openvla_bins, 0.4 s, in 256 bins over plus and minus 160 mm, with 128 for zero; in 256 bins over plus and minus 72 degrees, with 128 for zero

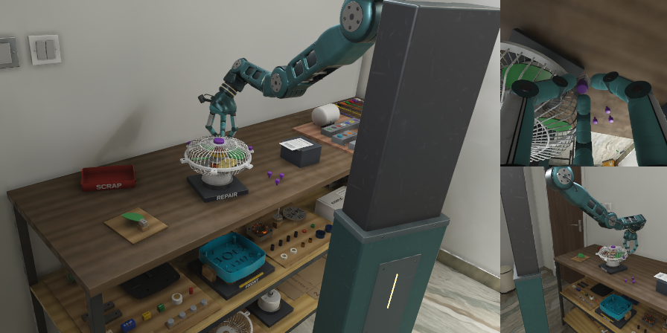R -99 -106 1496, -7 90 44, 86 -17 48, 22, tips 0 -19 152, 16 9 153, -17 10 152. Base. Camera 1530, 7 -90 -44

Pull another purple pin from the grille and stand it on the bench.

128 129 126 128 128 128 21 128 131 128 125 126 128 131 127 128 128 128 128
